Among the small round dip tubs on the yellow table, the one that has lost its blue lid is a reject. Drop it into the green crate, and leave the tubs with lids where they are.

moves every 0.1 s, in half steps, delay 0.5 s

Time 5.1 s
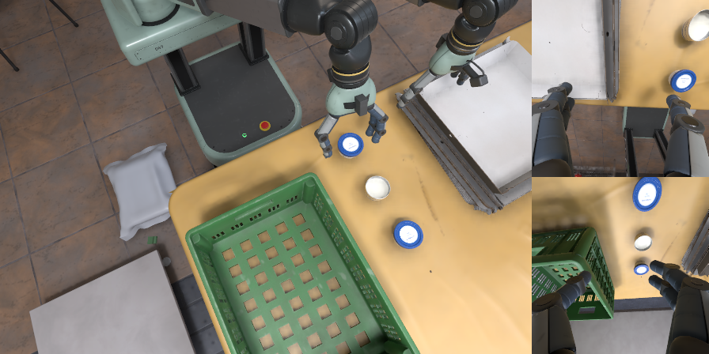C569 R537660325514592464593501538082t500450646i512549647m488549647e507609362 L584672364500600500411500455126t500575645i512426647m488426647e568617383

R510570500494502496500
R502548500
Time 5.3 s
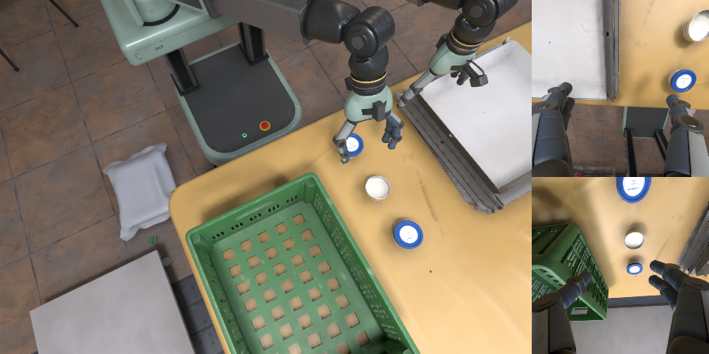C569 R547670325515590459593501537082t500450646i512549647m488549647e518619364 L584672364500600500411500455126t500575645i512426647m488426647e568617383

R500526500
hold
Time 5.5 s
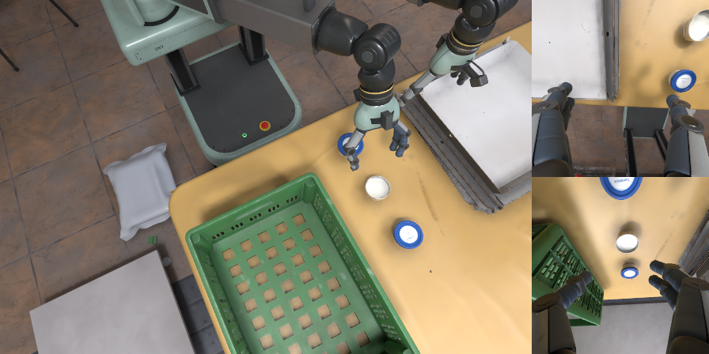C569 R552679325517588456593501537082t500450646i512549647m488549647e521628365 L584672364500600500411500455126t500575645i512426647m488426647e568617383

hold
hold
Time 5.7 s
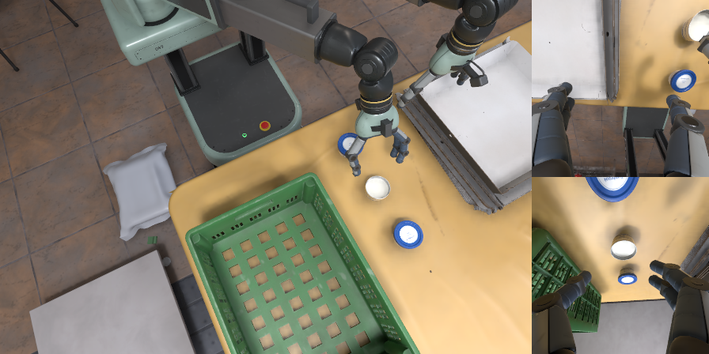C569 R553687325518587454593500536082t500450646i512549647m488549647e522635366 L584672364500600500411500455126t500575645i512426647m488426647e568617383

hold
hold
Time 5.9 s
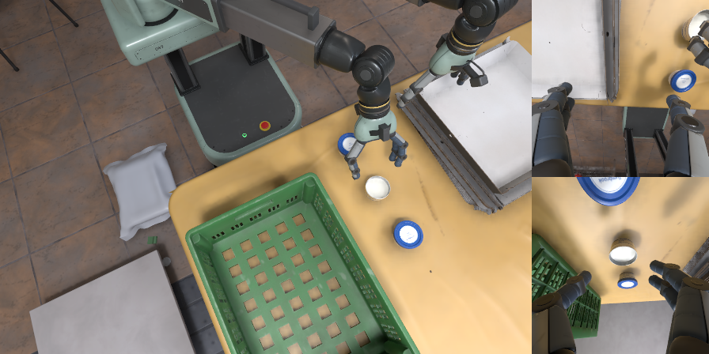C569 R553689325518587454593500536082t500450646i512549647m488549647e522637367 L584672364500600500411500455126t500575645i512426647m488426647e568617383

R498496500
R498494500
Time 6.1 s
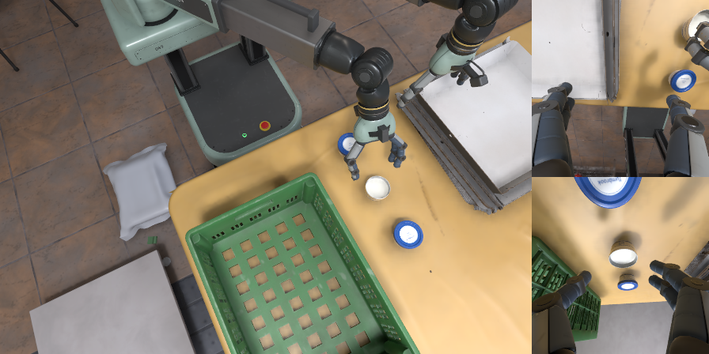C569 R553690325518587454593500536082t500450646i512549647m488549647e521638367 L584672364500600500411500455126t500575645i512426647m488426647e568617383

hold
L498496500
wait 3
R504516498t500503500i500498500m500498500
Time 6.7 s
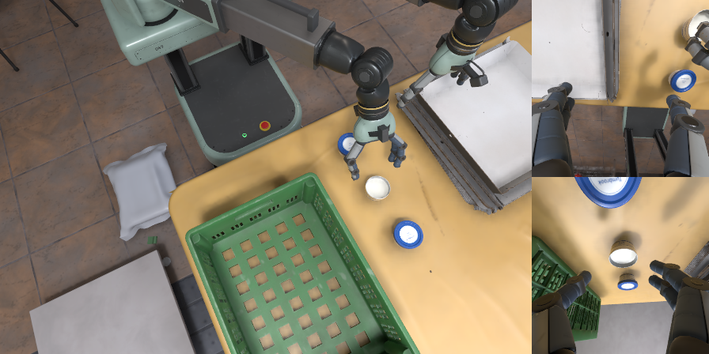C569 R553690325518587454593500536082t500450646i512549647m488549647e521638367 L584672364500600500411500455126t500575645i512426647m488426647e568617383

R508536494498500498500t500506500i500495500m500495500
R514556486t500502500i500498500m500498500
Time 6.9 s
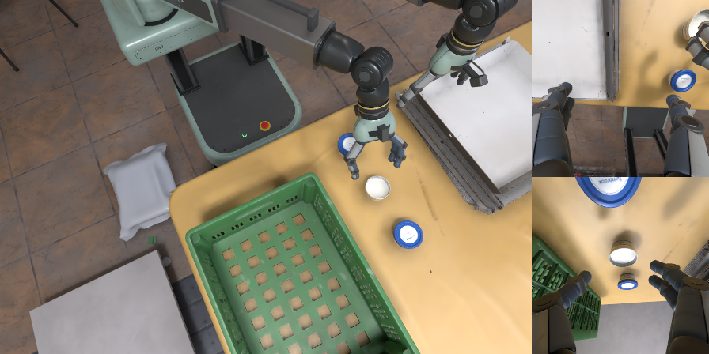C569 R553690325518587454593500536082t500450646i512549647m488549647e521638367 L584672364500600500411500455126t500575645i512426647m488426647e568617383

R514566478t500505500i500496500m500496500
R514564474t500498500i500501500m500501500
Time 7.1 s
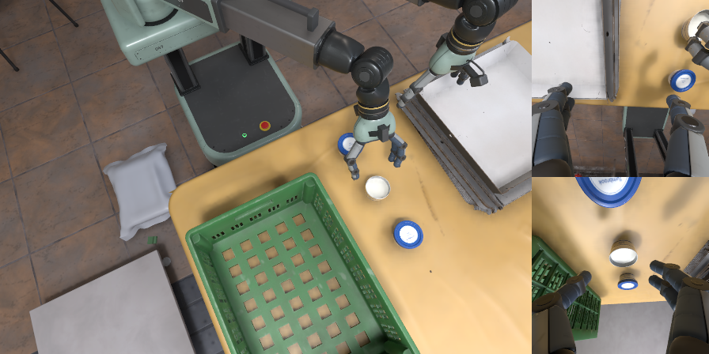C569 R553690325518587454593500536082t500450646i512549647m488549647e521638367 L584672364500600500411500455126t500575645i512426647m488426647e568616383

R510556474500498500500t500502500i500497500m500497500
R508538480t500499500i500498500m500498500
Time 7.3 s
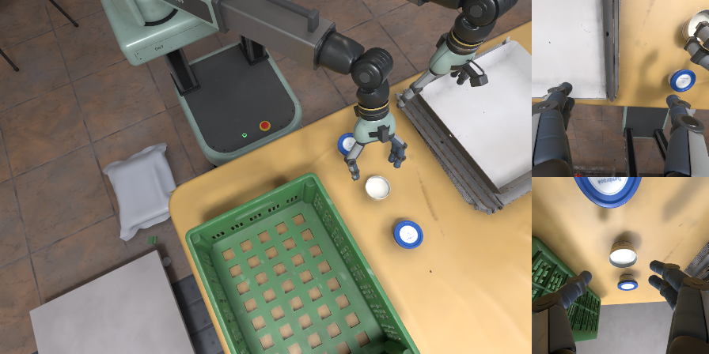C569 R554692324518587453593500536077t500452646i512547647m488547647e522640366 L584672364500600500411500455126t500575645i512426647m488426647e568616383

R506526486t500504500i500495500m500495500
R502512492t500502500i500499500m500499500
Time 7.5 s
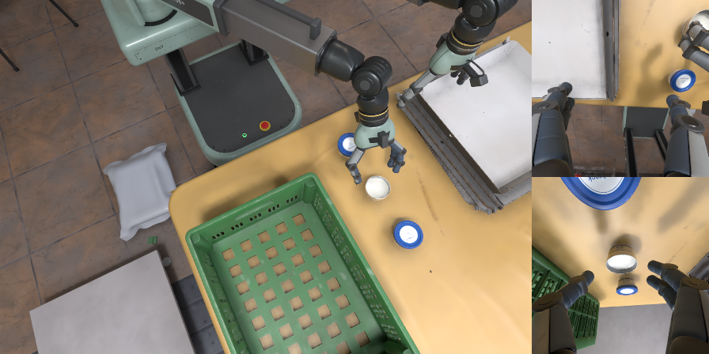C569 R555697323518586453593500536075t500454646i512546647m488546647e522643366 L584672364500600500411500455126t500575645i512426647m488426647e568616383

Rt500506500i500496500m500496500
Rt500501500i500501500m500501500
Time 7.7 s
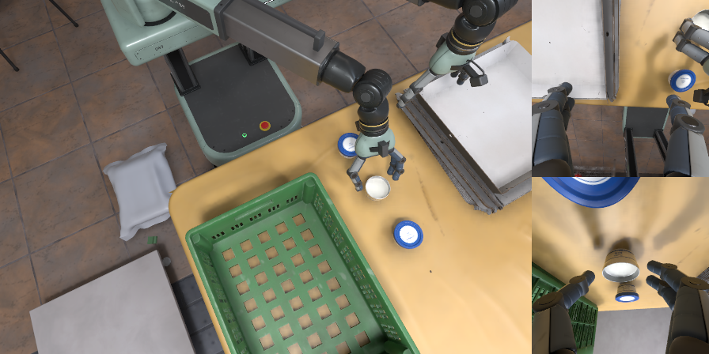C569 R556703320518586453593500536074t500454646i512545647m488545647e524648364 L584672364500600500411500455126t500575645i512426647m488426647e568616383

Rt500505500i500495500m500495500
Rt500505500i500495500m500495500
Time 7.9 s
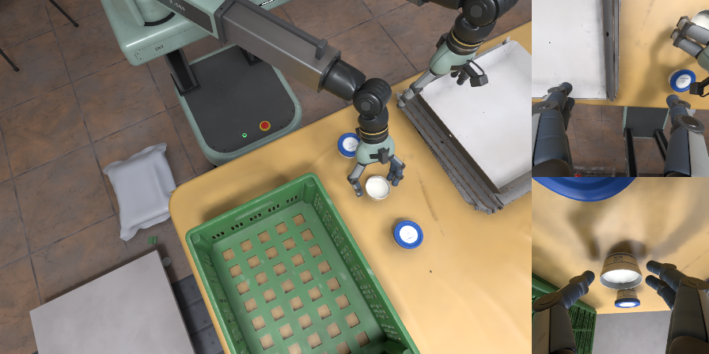C569 R557707318519586453593500537071t500455646i512543647m488543647e525653361 L584672364500600500411500455126t500575645i512426647m488426647e568616383

hold
Rt500505500i500495500m500495500
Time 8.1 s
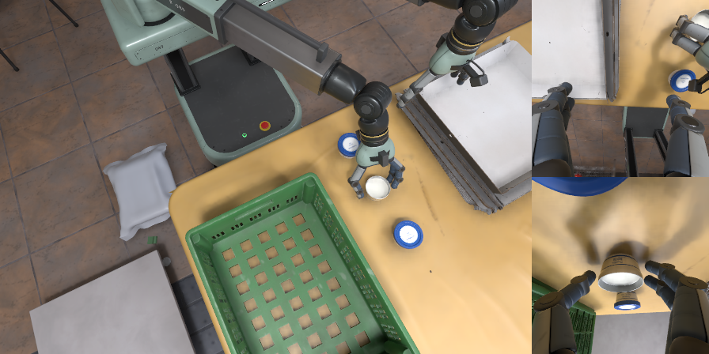C569 R557708318519586453593500537068t500457646i512542647m488542647e525653361 L584672364500600500411500455126t500575645i512426647m488426647e568616383

Rt500505500i500495500m500495500
Rt500505500i500495500m500495500
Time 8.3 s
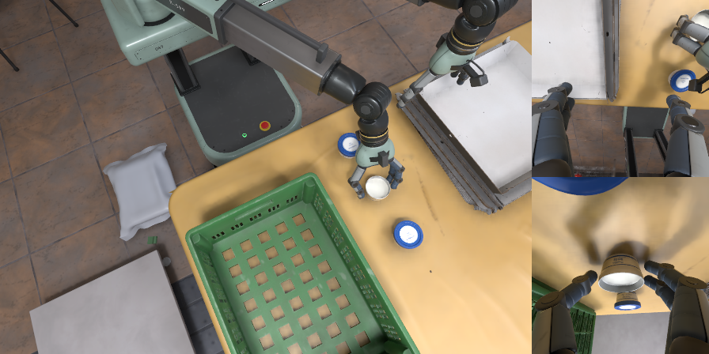C569 R557708318519586453593500537065t500459646i512541647m488541647e525653361 L584672364500600500411500455126t500575645i512426647m488426647e568616383

Rt500500499i500495500m500500499
Rt500501500i500499500m500499500
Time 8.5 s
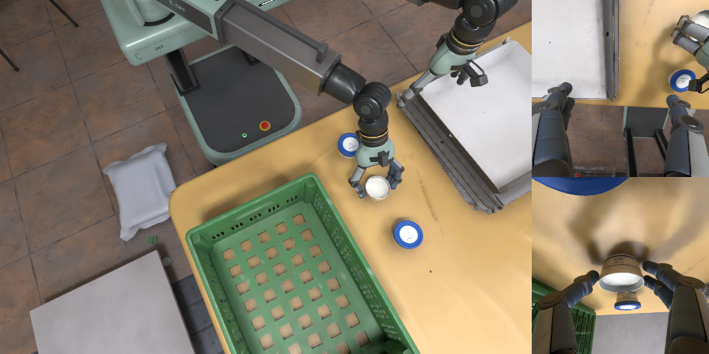C569 R557708318519586453593500537058t500463646i512537647m488537647e525653361 L584672364500600500411500455126t500575645i512426647m488426647e568616383

Rt500505499i500498499m500497499
Rt500508499i500497500m500495500
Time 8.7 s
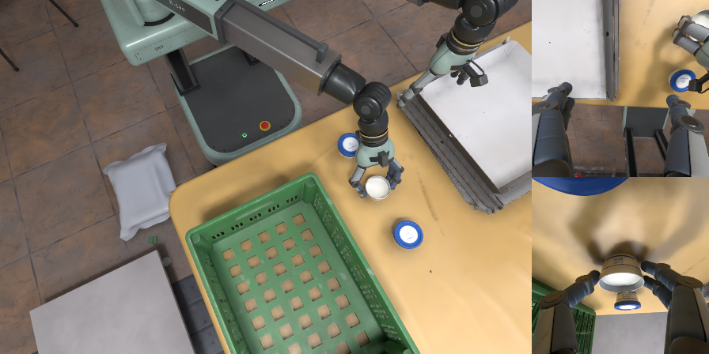C569 R557708318519586453593500537054t500464646i512535647m488536647e525653361 L584672364500600500411500455126t500575645i512426647m488426647e568616383

hold
Ri500496500
Ri500496499m500495499
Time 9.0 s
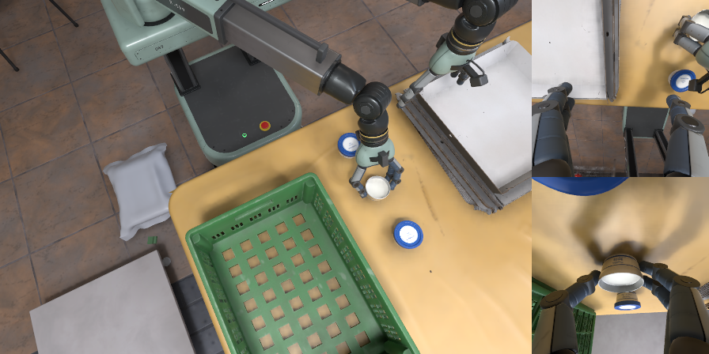C569 R557708318519586453593500537051t500466646i512533647m488535646e525653361 L584672364500600500411500455126t500575645i512426647m488426647e568616383

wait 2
R500482500
R500462500
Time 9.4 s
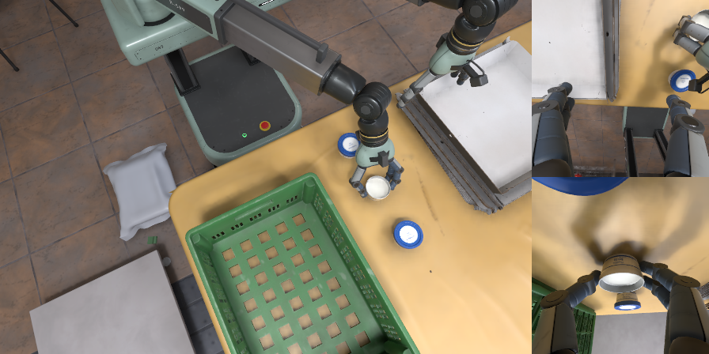C569 R557708318519586453593500537050t500467646i512533647m488535647e525653361 L584672364500600500411500455126t500575645i512426647m488426647e568616383

R500432500
R498410500
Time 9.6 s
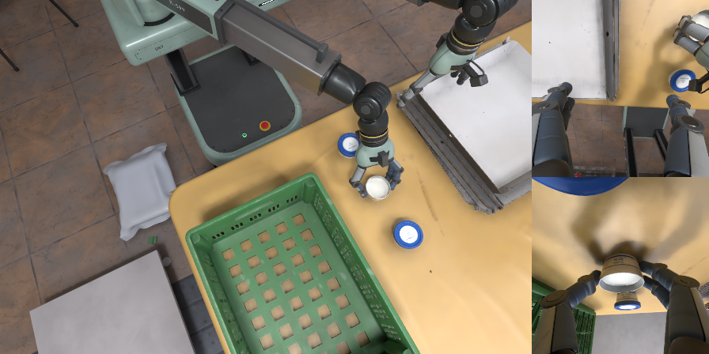C569 R557708318519586453593500537050t500467646i512532647m488534647e525653361 L584672364500600500411500455126t500575645i512426647m488426647e568616383

R496390498500502500500
R492380492
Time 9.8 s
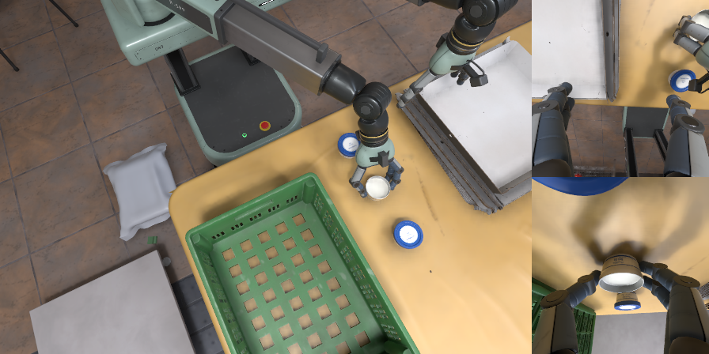C569 R557707318519586453593500537050t500467646i512532647m488534646e525653361 L584672364500600500411500455126t500575645i512426647m488426647e568616383

R484376482
R474378472
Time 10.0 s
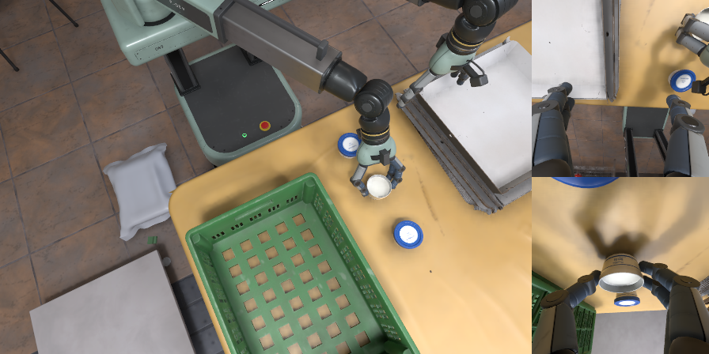C569 R557704318519586453593500537050t500467646i512532647m488534646e525651361 L584672364500600500411500455126t500575645i512426647m488426647e568616383

R464392462
R460408456
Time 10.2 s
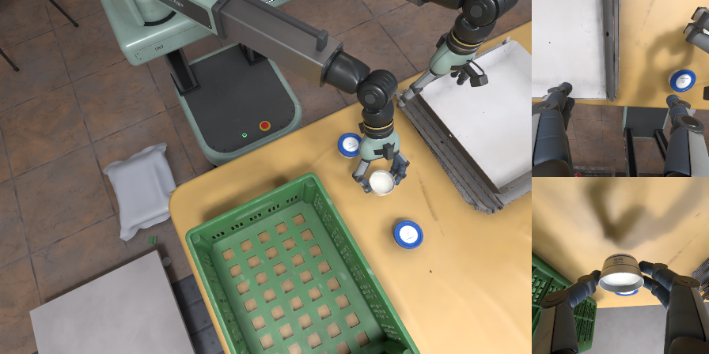C569 R557693318519586453593500537050t500467646i512532647m488534646e525641361 L584672364500600500411500455126t500575645i512426647m488426647e568616383

R460432458
R466450462
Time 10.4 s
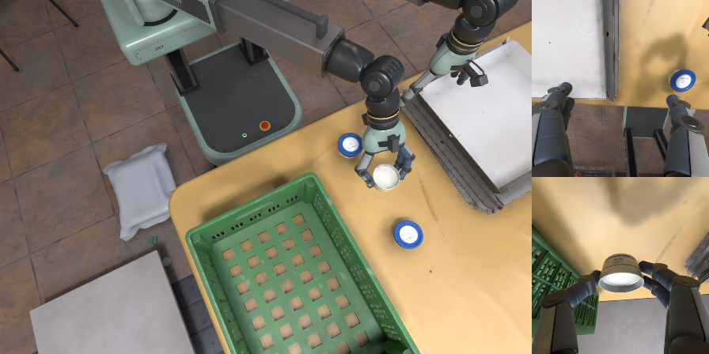C569 R556682317518586453593500536050t500467646i512532647m488534646e524631360 L584672364500600500411500455126t500575645i512426647m488426647e568616383

R478472476
hold
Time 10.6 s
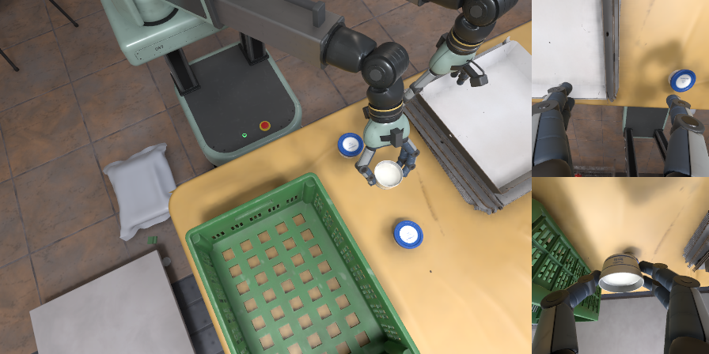C569 R553671313518586453593500536050t500467646i512532647m488534646e522622357 L584672364500600500411500455126t500575645i512426647m488426647e568616383

hold
hold
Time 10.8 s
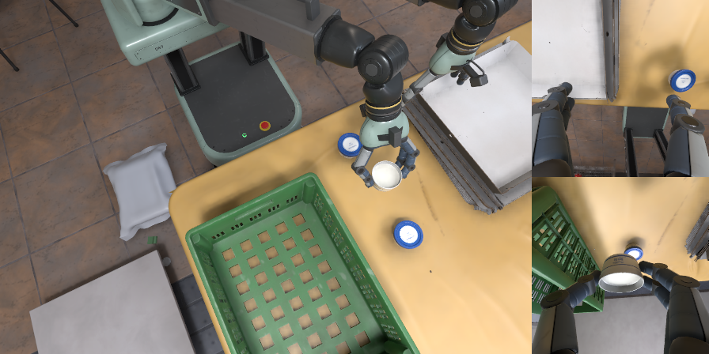C569 R550664309518586453593500536050t500467646i512532647m488534646e519617353 L584672364500600500411500455126t500575645i512426647m488426647e568616383

hold
hold
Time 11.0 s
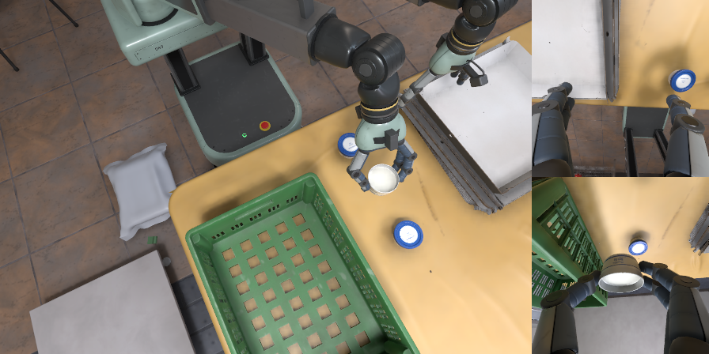C569 R547661306518586453593500536050t500467646i512532647m488534646e517614351 L584672364500600500411500455126t500575645i512426647m488426647e568616383

R498500502
hold
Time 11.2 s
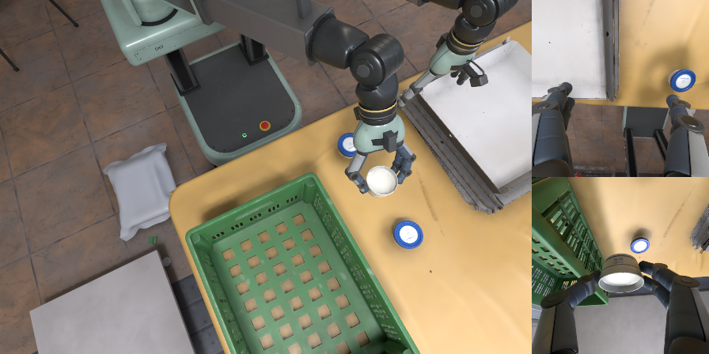C569 R547661306518586453593500536050t500467646i512532647m488534646e517614351 L584672364500600500411500455126t500575645i512426647m488426647e568616383

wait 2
R486488486
R472480470
R452472448
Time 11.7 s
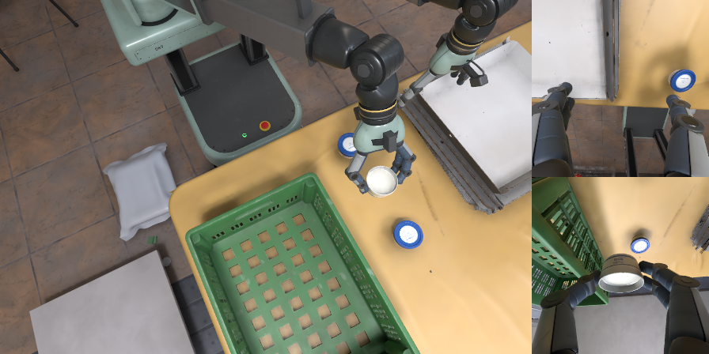C569 R547661306518586453593500536050t500467646i512532647m488534646e517614351 L584672364500600500411500455126t500575645i512426647m488426647e568616383

R436472432
R424476418
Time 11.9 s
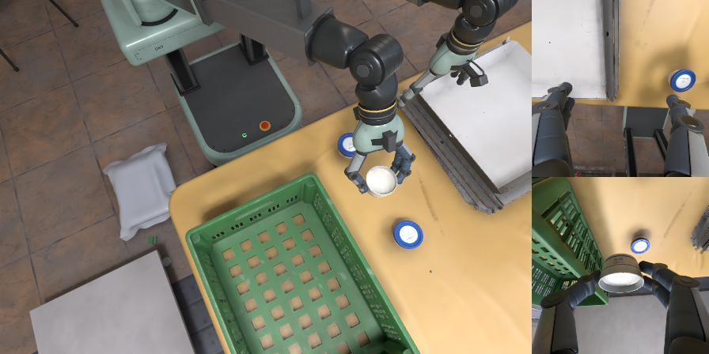C569 R547662306518586453593500536050t500467646i512532647m488534646e517614351 L584672364500600500411500455126t500575645i512426647m488426647e568616383

R416484410
R412492406
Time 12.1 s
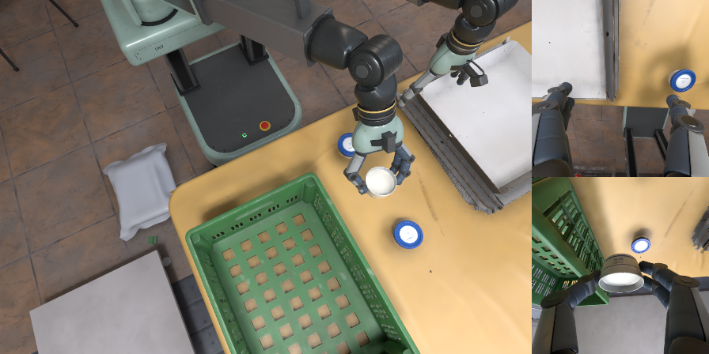C569 R545660304518586453593500536050t500467646i512532647m488534646e515613349 L584672364500600500411500455126t500575645i512426647m488426647e568616383

R410498406
R410508406
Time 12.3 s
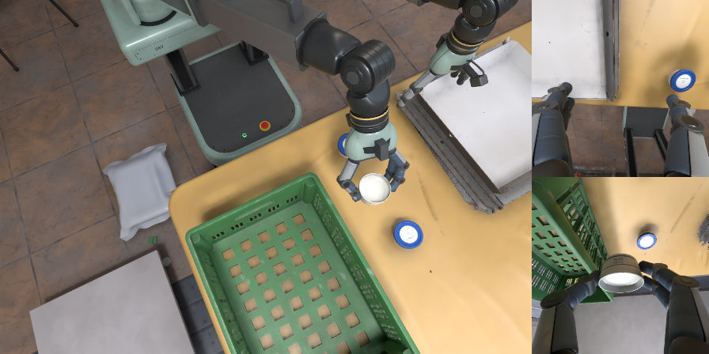C569 R541658300518586453593500536050t500467646i512532647m488534646e513612347 L584672364500600500411500455126t500575645i512426647m488426647e568616383

R412522408
R422546416
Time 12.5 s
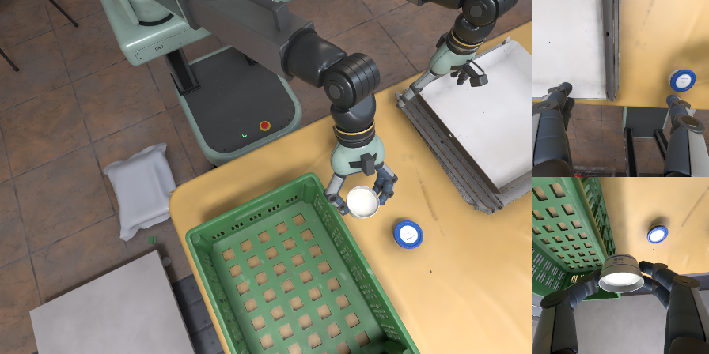C569 R532656290518586453593500536050t500467646i512532647m488534646e505610337 L584672364500600500411500455126t500575645i512426647m488426647e568616383

R434572428
R452598450
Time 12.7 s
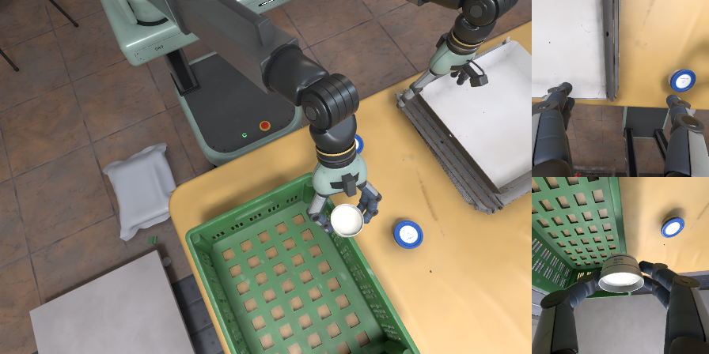C569 R526656284518586453593500536050t500467646i512532647m488534646e501609333 L584672364500600500411500455126t500575645i512426647m488426647e568616383

R468614470
R486622488
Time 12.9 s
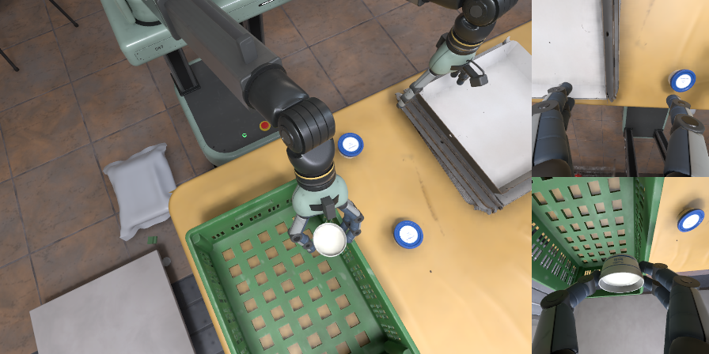C569 R516658273518587453593500536050t500467646i512532647m488534646e491611322 L584672364500600500411500455126t500575645i512426647m488426647e568616383

R494624496
R498614500
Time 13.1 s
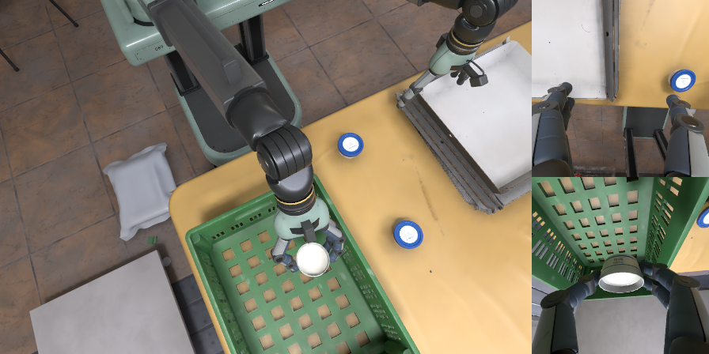C569 R511662267518587453593500536050t500467646i512532647m488534646e488613318 L584672364500600500411500455126t500575645i512426647m488426647e568616383

R498600502
R498576502
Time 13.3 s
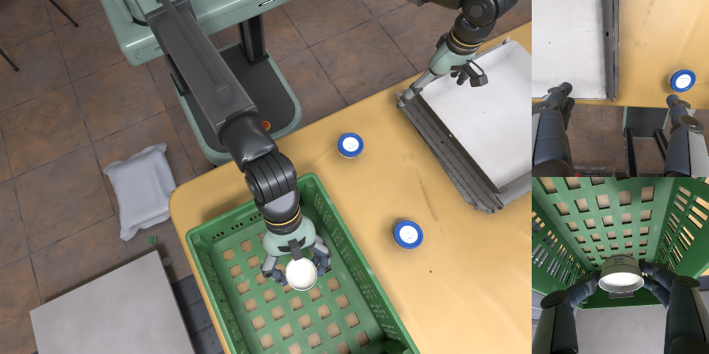C569 R507674262518586453593500536050t500467646i512532647m488534646e483625313 L584672364500600500411500455126t500575645i512426647m488426647e568616383

R500556502
R500534500
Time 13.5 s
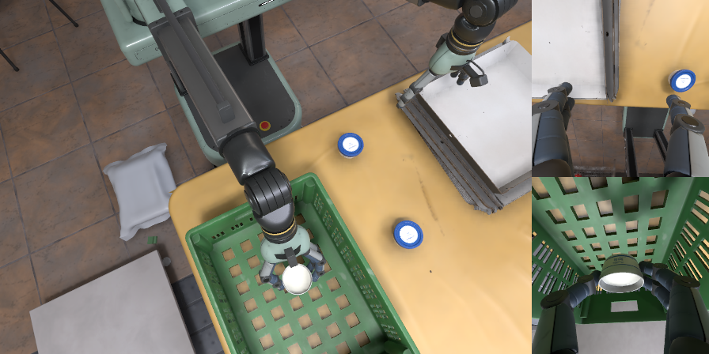C569 R506686262518586453593500536050t500467646i512532647m488534646e483635312 L584672364500600500411500455126t500575645i512426647m488426647e568616383

R500520500
hold
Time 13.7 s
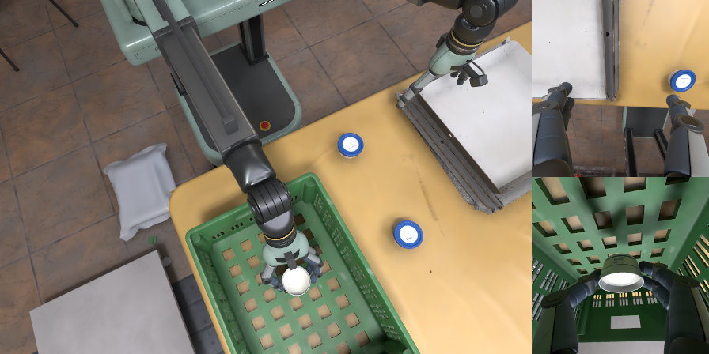C569 R506696262518586453593500536050t500467646i512532647m488534646e482643312 L584672364500600500411500455126t500575645i512426647m488426647e568616383

hold
hold
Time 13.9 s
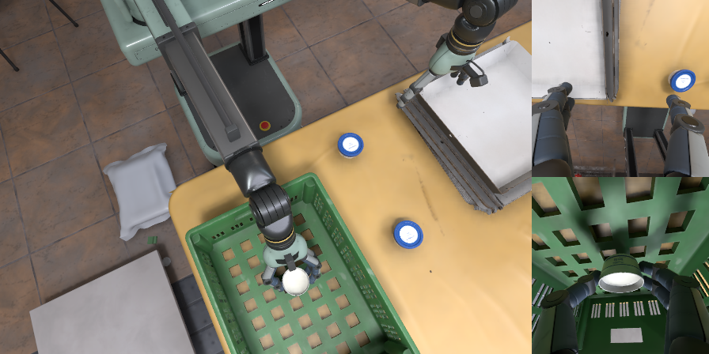C569 R506702262518586453593500536050t500467646i512532647m488534646e482648312 L584672364500600500411500455126t500575645i512426647m488426647e568616383

Rt500504499m500496499
Rt500501500i500499500m500499500
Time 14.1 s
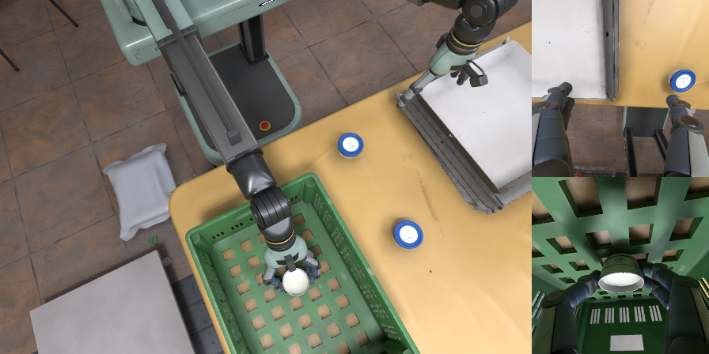C569 R506704262518586453593500536050t500467646i512532647m488534646e483650312 L584672364500600500411500455126t500575645i512426647m488426647e568616383

Rt500499500i500501500m500501500
Rt500497500i500504500m500503500
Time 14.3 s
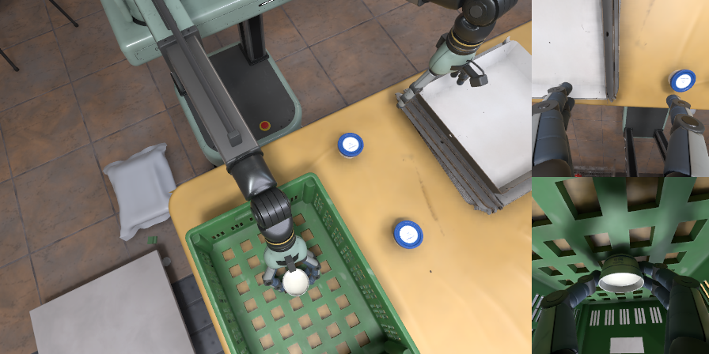C569 R506705262518586453593500536051t500466646i512533647m488534646e483651312 L584672364500600500411500455126t500575645i512426647m488426647e568616383

Rt500495500i500505500m500505500
Rt500492500i500508500m500507500
Rt500494500i500506500m500504500
Rt500497500
Rt500495500i500506500m500505500
R500484502t500483500i500517500m500517500
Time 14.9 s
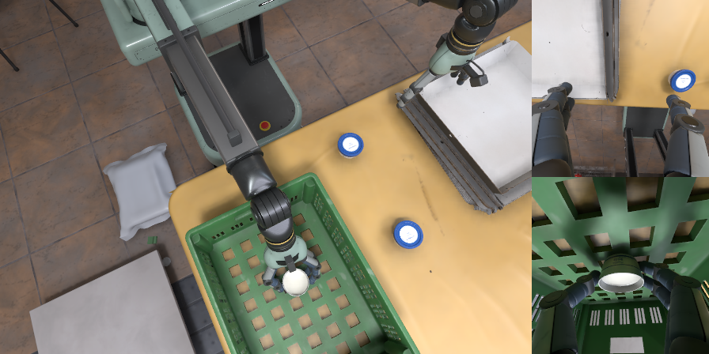C569 R506705262518586453593500536056t500463646i512535647m488537646e483651312 L584672364500600500411500455126t500575645i512426647m488426647e568616383

R500466502t500472500i500528500m500528500
R500440500t500474500i500527500m500528500
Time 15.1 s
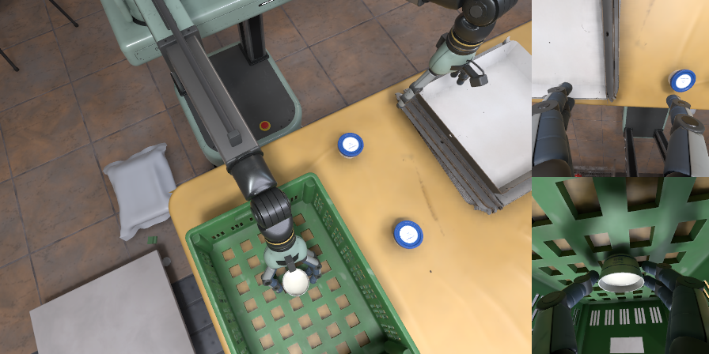C569 R506705262518586453593500536063t500459646i512539647m488540646e483651312 L584672364500600500411500455126t500575645i512426647m488426647e568616383

R498420500
R498400500t500492499i500507499
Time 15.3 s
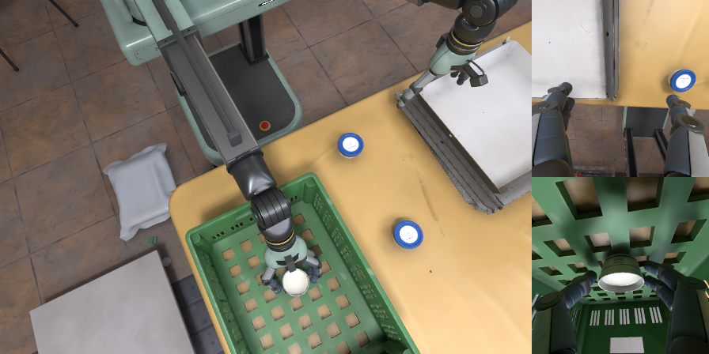C569 R506705262518586453593500536068t500457646i512542647m488542646e483651312 L584672364500600500411500455126t500575645i512426647m488426647e568616383

R498390502
R498384504t500499500
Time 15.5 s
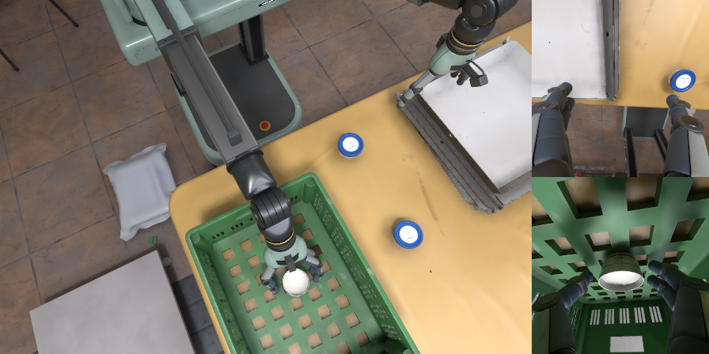C569 R506703262518586453593500536086t500448646i512551647m488551647e483650312 L584672364500600500411500455126t500575645i512426647m488426647e568616383

R498382504
R496382508
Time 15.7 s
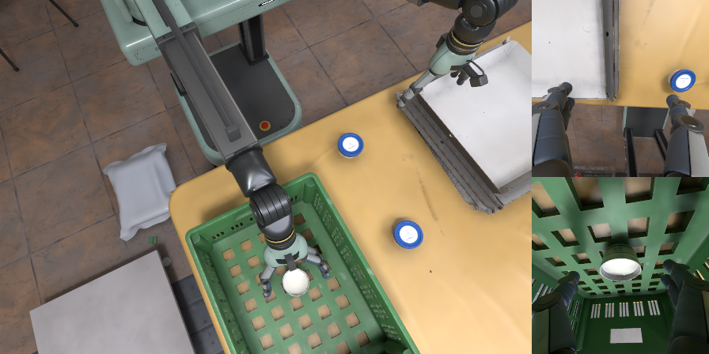C569 R506696262518586453593500536126t500428646i512572647m488573647e483643312 L584672364500600500411500455126t500575645i512426647m488426647e568616383

R494386512
R490394520
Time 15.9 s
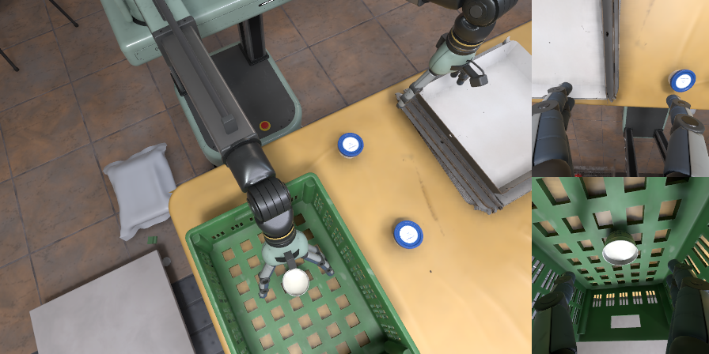C569 R506686262518586453593500536126t500425646i512573647m488575647e482635312 L584672364500600500411500455126t500575645i512426647m488426647e568616383

R486408526
R486428528
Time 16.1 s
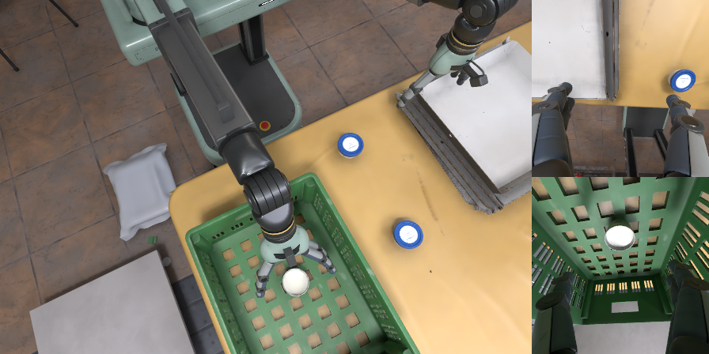C569 R505678262518586453593500536126t500425646i512574647m488575647e482630312 L584672364500600500411500455126t500575645i512426647m488426647e568616383

R488450524
R492472514
